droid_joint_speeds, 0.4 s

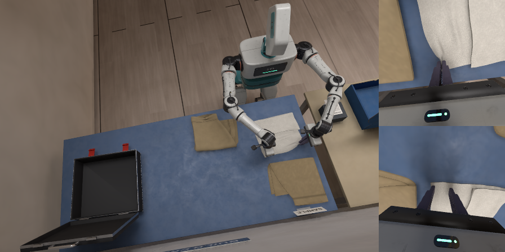R joints 97 15 -94 49 -77 88 -56, 612 -114 17, 1 14 -99, -100 -1 -1, 46. L joints 98 18 -94 55 103 -88 -53, 601 115 18, 1 -15 -99, -100 -1 -1, 4. Torso joints 192. Base. Camera 971 -492 1556, -38 -5 -92, 15 98 -12

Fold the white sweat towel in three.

[0.00, 0.04, 0.00, 0.08, 0.00, -0.01, 0.06, 0.76, 0.00, 0.00, 0.00, 0.00, 0.00, 0.00, 0.00, 1.00, 0.000, 0.000, 0.000, 0.000]
